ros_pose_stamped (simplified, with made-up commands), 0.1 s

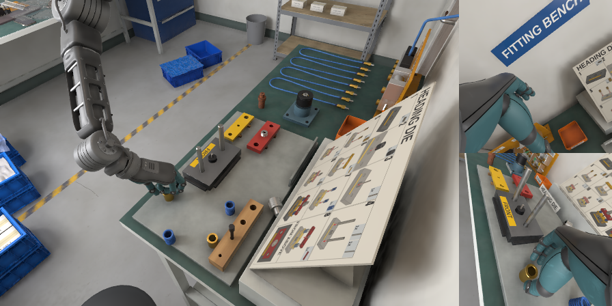R 177 -558 52, 0 0 -100, 71 70 0, 37, tips 15 21 124, 23 73 125, 6 73 125, -10 40 66. L 456 -57 496, 0 0 -100, -100 0 0, 96, tips 15 12 123, 21 -106 124, 4 -106 125, -13 -107 122. Camera 571 -803 658, -39 55 -74, 83 56 -3
right_pose: {position: {x: 0.1771, y: -0.5582, z: 0.0518}, orientation: {x: -0.386, y: -0.922, z: 0.001, w: 0.001}}
right_gripper: {position: 0.0371}
right_thumb: {thumb_x: 0.0152, thumb_y: 0.0212, thumb_z: 0.1244}
right_index: {index_x: 0.0235, index_y: 0.0732, index_z: 0.1254}
right_middle: {middle_x: 0.0065, middle_y: 0.0732, middle_z: 0.1250}
right_ring: {ring_x: -0.0098, ring_y: 0.0401, ring_z: 0.0658}
left_pose: {position: {x: 0.4563, y: -0.0570, z: 0.4964}, orientation: {x: 0.708, y: -0.707, z: 0.000, w: 0.000}}
left_gripper: {position: 0.0960}
left_thumb: {thumb_x: 0.0151, thumb_y: 0.0120, thumb_z: 0.1231}
left_index: {index_x: 0.0211, index_y: -0.1057, index_z: 0.1242}
left_middle: {middle_x: 0.0040, middle_y: -0.1063, middle_z: 0.1253}
left_ring: {ring_x: -0.0125, ring_y: -0.1068, ring_z: 0.1216}

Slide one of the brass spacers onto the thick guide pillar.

right_pose: {position: {x: 0.1766, y: -0.5579, z: 0.0469}, orientation: {x: -0.386, y: -0.923, z: 0.004, w: 0.004}}
right_gripper: {position: 0.0370}
right_thumb: {thumb_x: 0.0153, thumb_y: 0.0212, thumb_z: 0.1244}
right_index: {index_x: 0.0240, index_y: 0.0738, index_z: 0.1256}
right_middle: {middle_x: 0.0064, middle_y: 0.0738, middle_z: 0.1252}
right_ring: {ring_x: -0.0099, ring_y: 0.0409, ring_z: 0.0653}
left_pose: {position: {x: 0.4563, y: -0.0570, z: 0.4965}, orientation: {x: 0.708, y: -0.707, z: 0.000, w: 0.000}}
